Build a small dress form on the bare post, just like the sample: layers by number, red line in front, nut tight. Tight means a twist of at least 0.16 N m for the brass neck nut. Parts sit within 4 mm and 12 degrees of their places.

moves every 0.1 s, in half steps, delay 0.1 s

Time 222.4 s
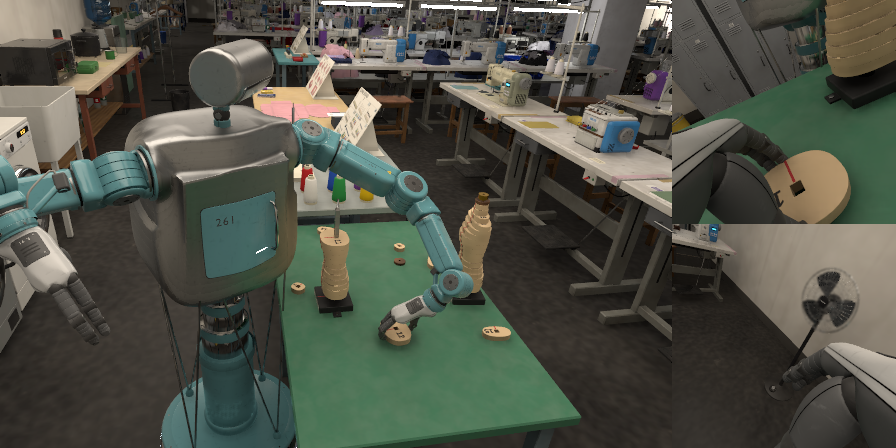C528 R414614389524595519563500422096t515489623i521603625m504604625e333602433 L551712505490595529595500533067t515492625i521410626m504410625e554629550

L484412496500510500500e520452521
L474404497502512500500e517448522
L464404495502512502500e514454520
L457406492500512502500
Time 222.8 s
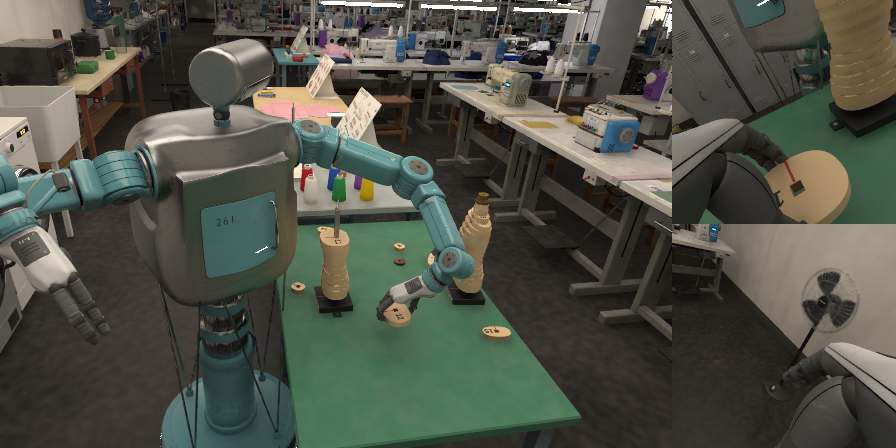C528 R414614389524595519563500422096t515489623i521603625m504604625e333602433 L547693504493595530597499526067t515492625i521410626m504410625e557619555

L449408491500512502500
L445410491502514500500
L443414491502514500500
L443414491500514502500e503470488
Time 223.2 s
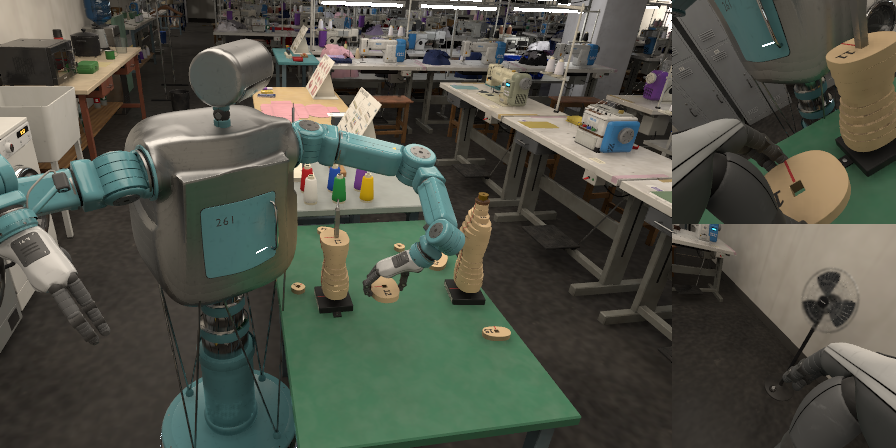C528 R414614389524595519563500422096t515489623i521603625m504604625e333602433 L536674503496595530599499516067t515492625i521410626m504410625e559613557

L441414490500512502500e504466486
L439416490500512502500e503468480
L439416490502512502500e501472474
L439416490502514502500e500470470
